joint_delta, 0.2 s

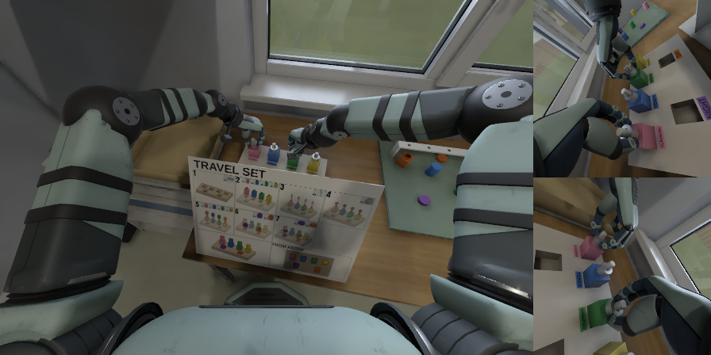R joints 116 21 44 97 30 11 -36, 573 -96 851, 0 -1 -100, 94 34 0, 17, tips 12 24 104, 20 56 105, 5 53 105, -9 34 51. L joints 110 6 21 64 -15 -33 -60, 613 42 852, -1 0 -100, -35 94 0, 18, tips 13 -23 104, 20 -53 105, 5 -54 105, -8 -34 49. Torso joints 679. Base. Head 0 57. Camera 125 -1 1398, 54 0 -84, 0 -100 0

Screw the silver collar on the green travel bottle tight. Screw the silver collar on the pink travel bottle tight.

R496453523498610551686485t500502500i500498499m500499500r500500499 L438490504369431353428485t500498499i500502500m501502500r500500499 B500500500
